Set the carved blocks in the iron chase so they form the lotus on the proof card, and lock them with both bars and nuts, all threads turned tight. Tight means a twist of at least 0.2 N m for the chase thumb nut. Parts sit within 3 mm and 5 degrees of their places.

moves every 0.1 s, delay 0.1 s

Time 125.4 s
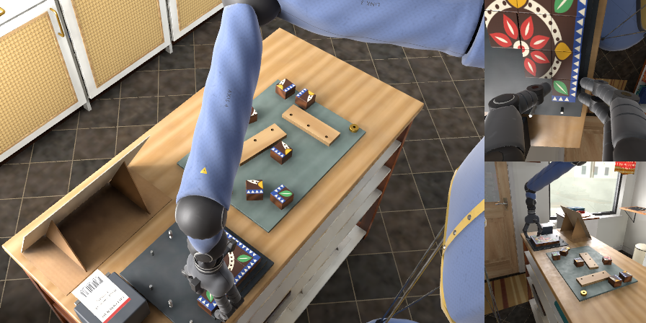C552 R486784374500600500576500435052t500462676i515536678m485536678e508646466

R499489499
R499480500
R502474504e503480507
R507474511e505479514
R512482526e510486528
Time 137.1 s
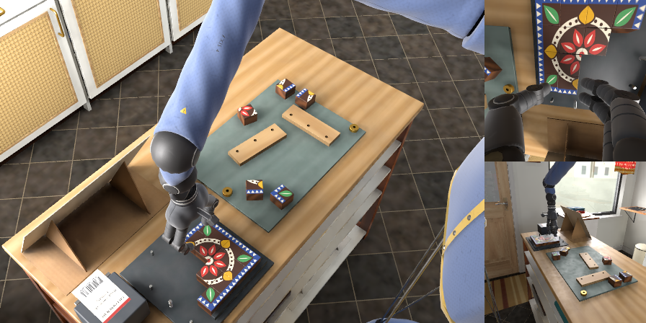C552 R475774413505600506436508424053t500462676i515537678m485537678e515626481

R520496540496502503500e530497553
R523499549e530496547
R526499554500502500500e533496547
R527499556e536497547
R527499556500502499500e537497544
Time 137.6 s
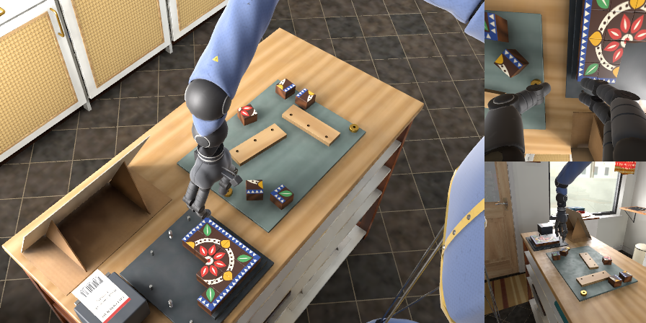C552 R485773435499600500434500425053t500462676i515537678m485537678e531623509

R527499555e540498544
R527499556500502499500e542498542
R527499556e544497540
R526499556501502500500e545499537
R527498555e546499534
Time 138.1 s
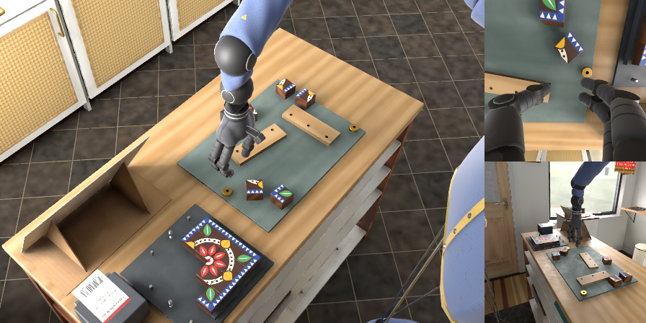C552 R501773469500600499431499427053t500462676i515537678m485537678e554621533

R527499555501502500500e547499532
R526498556e547500529
R527499555500502499500e548502527
R527499555e551503526
R527498556501502500500e549503522
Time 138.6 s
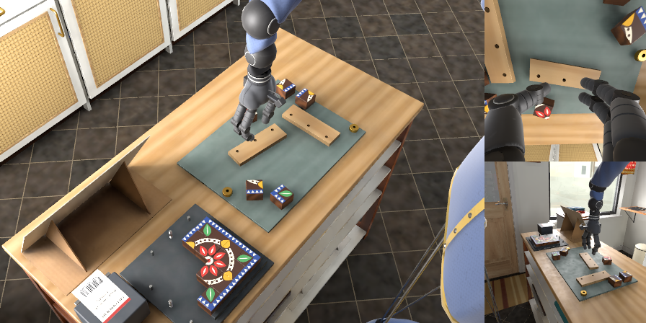C552 R515773499500600499429499430053t500462676i515537678m485537678e580620550

R526498556e549503520
R526498555501502500500e547505517
R527499555e547506515
R527498556501502499500e546507513
R525499552e547518513
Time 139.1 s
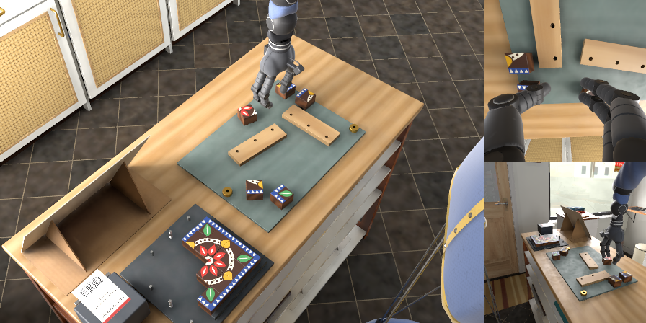C552 R529773530500600499427499432053t500462676i515537678m485537678e608621561

R522499546501501500500e547530512
R517504532501501500500e533531508
R510509517e516525504
R503508507e505518502
R501504502e502512501
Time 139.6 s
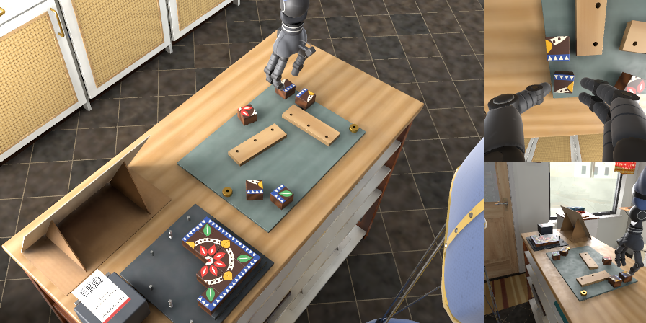C552 R538776549500600499426499433053t500462676i515537678m485537678e629633566

Re502507501
hold
hold
hold
R500507499e497508500
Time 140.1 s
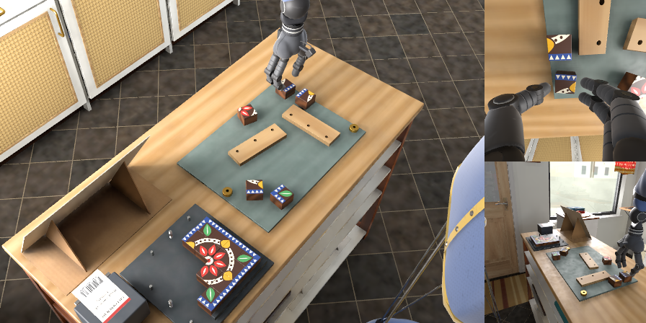C552 R538777549500600500426500433053t500462676i515537678m485537678e630636567

R501515499e497517500
R501517499e500520501
R501513499e501519501
R501506499e501512500
Re501505500
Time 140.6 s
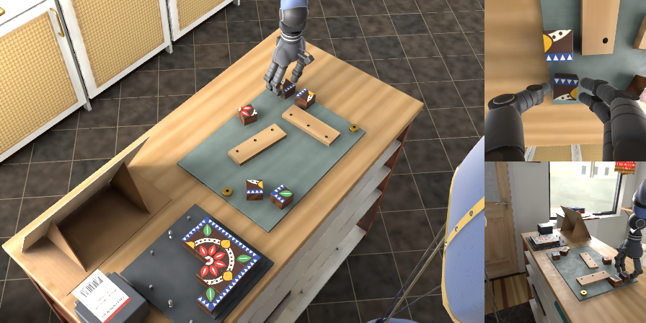C552 R538784549500600500426500433053t500462676i515537678m485537678e630643567

hold
Rt500503500i500496500m500496500
Rt500504500m500495500
R501499499t500504500i500495500
Rt500504500i500496500m500495500
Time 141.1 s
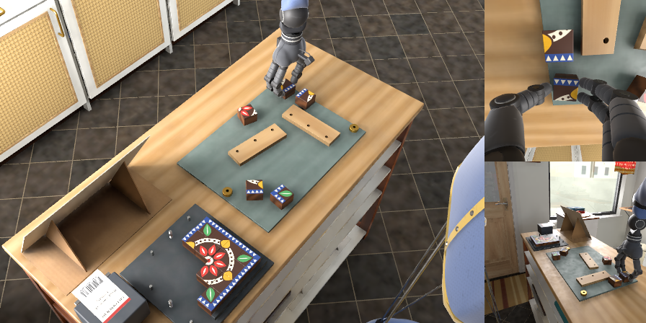C552 R538784549500600500426500433046t500465676i515534678m485533678e630644567

Rt500502500i500499500m500498500
Rt500511497i500492498m500491498
Rt500523493i500483495m500483495
Rt500528489i500478493m500478493
Rt500525491i500480494m500480494
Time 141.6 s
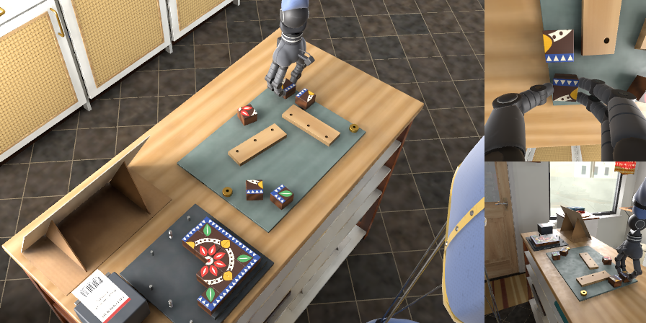C552 R538785549500600500426500433039t500469676i515531677m485531678e631644567

Rt500523492
Rt500521493i500481495m500481495
Rt500520493i500482495m500482495
Rt500519494i500483496m500483495
R500496498t500518495i500484496m500484496
R500488498
R500478498t500517495i500485496m500485496
R500468497500499500500t500517495i500487496m500486496
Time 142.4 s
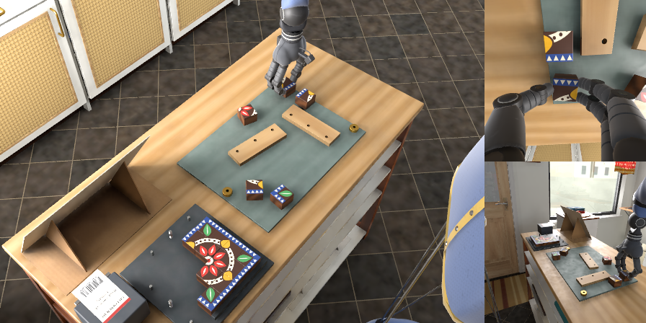C552 R538782549500600500426500433039t500469676i515530678m485530678e631644567

R499464493500495499500t500516496i500488497m500487497
R494474483500487499500t500515496m500488497
R489487472500478500500e482492498
R485496462500469500500t500514496i500489497m500489497
R482498457501464500500t500513496
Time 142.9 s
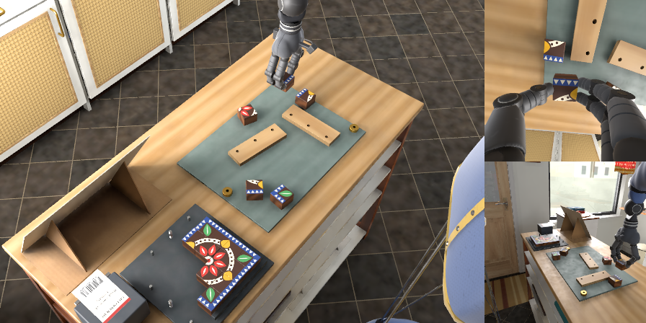C552 R534770541499600500444500417039t500468676i515530678m485530678e631639567

R482499454501462499500i500490497m500490497
R482498453500462499500i500490498e461494493
R482498453499462500500e463495492
R482498453499461500500e463497491
R482498453500461500500e460496489
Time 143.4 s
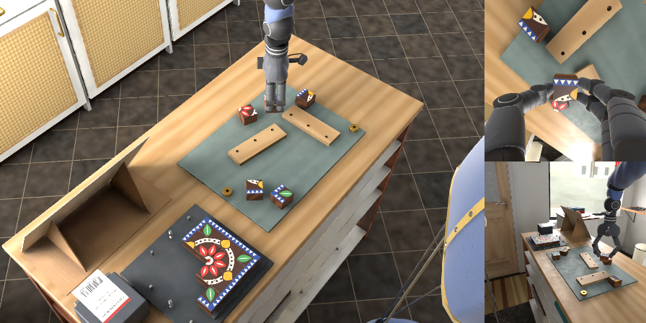C552 R524770517500600500513500401039t500469676i515531678m485530678e611636563

R482498453500462500500e460494488
R482498453500462500500e460497486
R482498454500461500500e458496483
R482499453499461500500e459497482
R482498453499462500500e459496480
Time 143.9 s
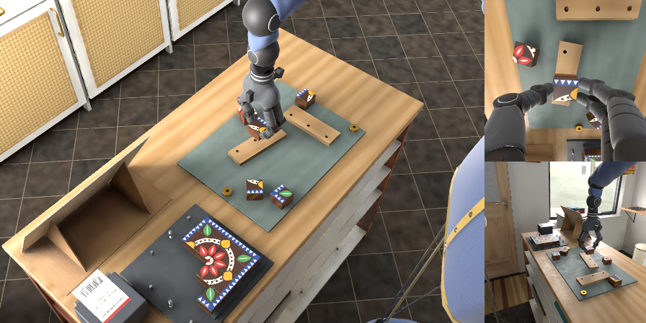C552 R514770492500600500576500435039t500469676i515531678m485530678e588633556

R483498454500463500500e460496479
R482498454500462501500e460496476
R482498453500461501500e459496473
R482498453500461500500e459496471
R481497453499462500500e460496469
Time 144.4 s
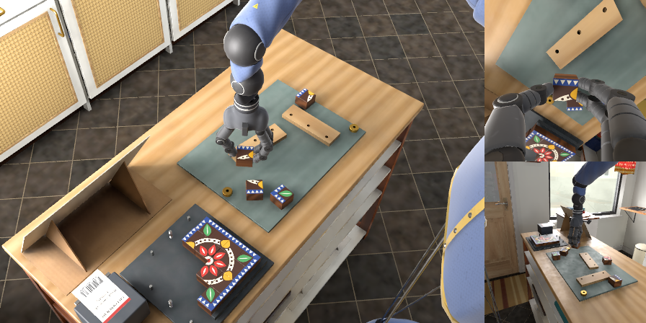C552 R504770467500600500600500501039t500469676i515531678m485530678e564630542

R482499454499462500500
R482498454500462501500
R482499454500462501500
R482498453500462500500e465494463
R483498454500462500500e467491461
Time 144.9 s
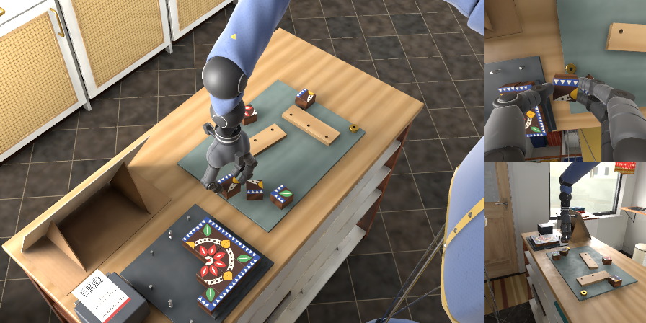C552 R494770443500600500574500567039t500469676i515531678m485530678e543627524

R482498454500461501500
R482498453500461501500
R481498454500462500500
R483499454500462500500
R483499454499462500500e476494456
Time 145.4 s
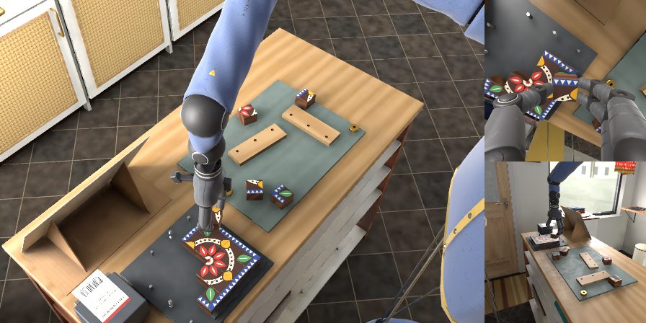C552 R485770421500600500518500598039t500469676i515531678m485530678e525623501

R482498454499462500500e477492452
R482498453500461501500
R483498454500462501500
R484498459500466501500
R486500465500471501500
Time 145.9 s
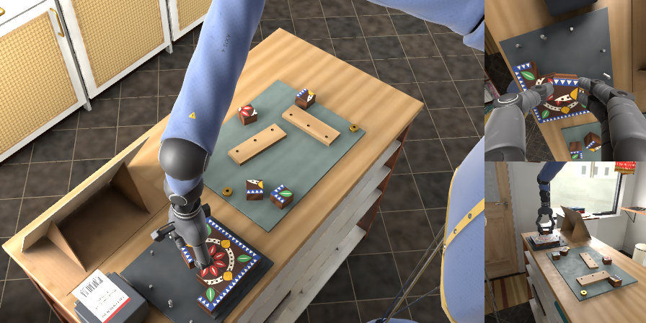C552 R474770394501600500443500582039t500469676i515531678m485530678e513618474

R491507476499480500500
R496512487499490500500
R499509495500496501500
hold
hold
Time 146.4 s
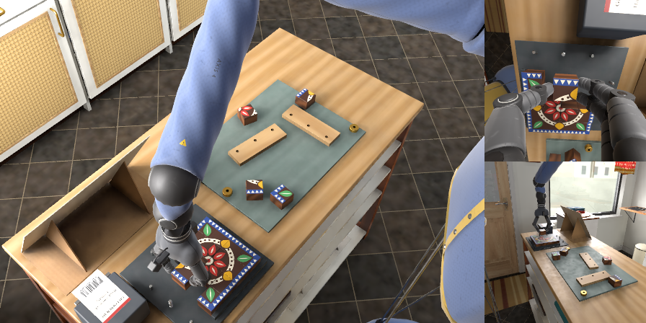C552 R470774386500600500424500565039t500469676i515531678m485530678e509619462

hold
hold
hold
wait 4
R500505499
R500512500
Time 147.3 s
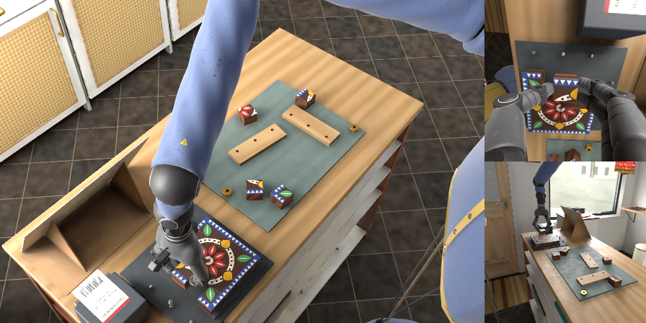C552 R470774386500600500424500565039t500469676i515531678m485530678e509619462

R501517500
R501518499
R501515499
R500511499
R501505499
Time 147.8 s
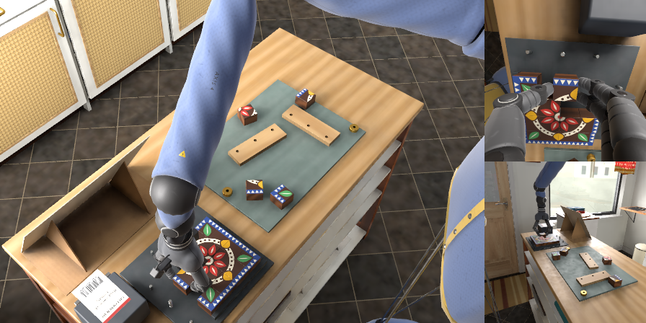C552 R470782386500600500424500565039t500469676i515531678m485530678e508626461

R501502499t500509497i500492498m500492498
Rt500503499i500497499m500497499
Rt500499500i500501500m500501500
R500499499t500498500i500502500m500502500
Rt500497500i500503500m500503500
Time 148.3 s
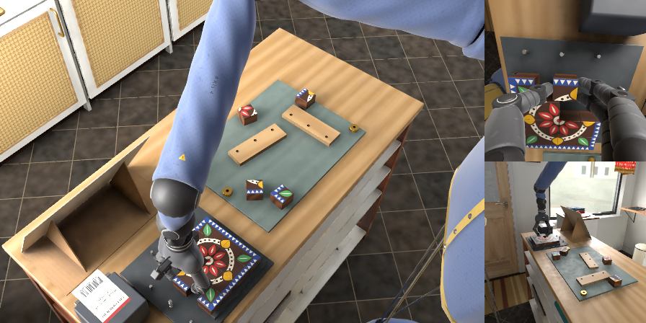C552 R470784386500600500424500565042t500467676i515532678m485531678e508627460

Rt500496500i500504500m500504500
Rt500496500i500504500m500504500
Ri500503500m500503500
R501499499499499499500
R500497500496499495500
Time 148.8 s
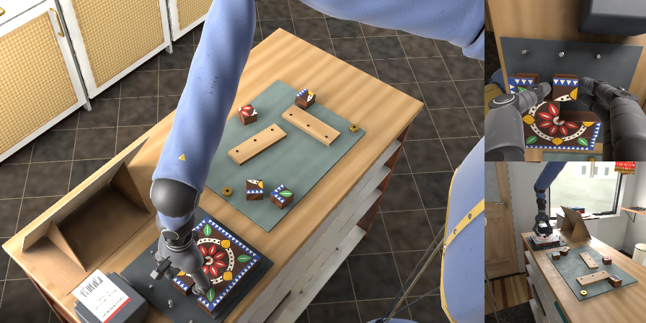C552 R470784386500600500424500565051t500462676i515536678m485536678e508627460

R499495501492500490500
R498494501490500487500
R499495501489500487500
R501494499489500487500
R503495497490500488500
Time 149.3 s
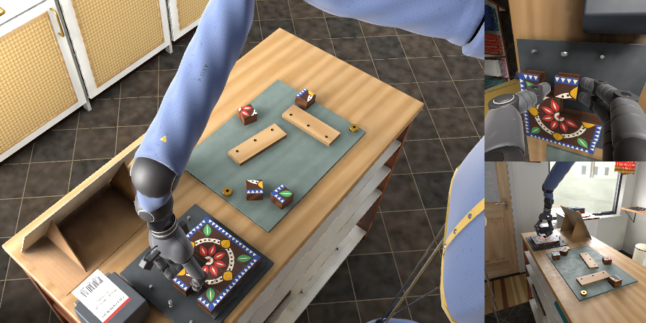C552 R470782386519597484426525562053t500462676i515537678m485537678e509631468

R507497494494500493500
R512499492
R515499491499500499500
R512499493
R509499495
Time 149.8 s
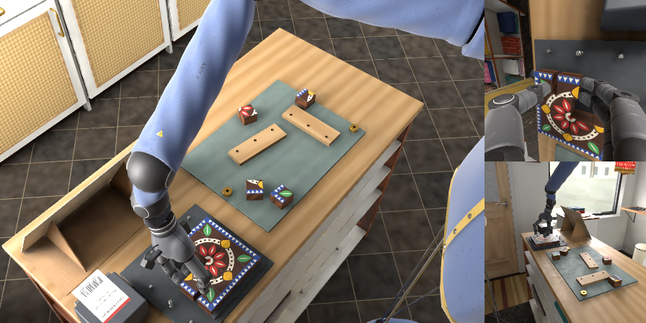C552 R475781383528593477429536560053t500462676i515537678m485537678e510635472

R506499496
R504499497
R502499497
hold
hold
hold
